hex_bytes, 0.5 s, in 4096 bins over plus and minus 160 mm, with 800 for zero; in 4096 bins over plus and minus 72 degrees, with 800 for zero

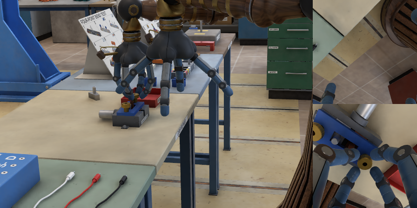R -90 470 1699, 0 100 0, 40 0 92, 34, tips 0 -26 179, 27 0 179, 0 27 179, -27 0 179. L 31 381 1324, 0 100 0, 22 0 98, 195, tips 0 110 179, 146 0 157, 0 -110 179, -146 0 157. Base. Camera 1352, -1 29 96, 100 4 0

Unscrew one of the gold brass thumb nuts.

7FC7FF8047FB7FE6C6F388008257F97BD7FB7FF8007977FC866800803800800800800800800000800800800800800800800800800800800800800800800
